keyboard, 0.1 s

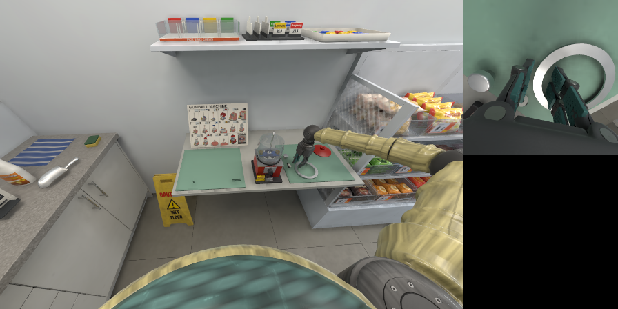R 434 727 680, 0 100 0, 54 0 -84, 33. Base. Head -14 44. Camera 760, 0 70 72, 100 0 0

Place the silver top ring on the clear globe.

> f2
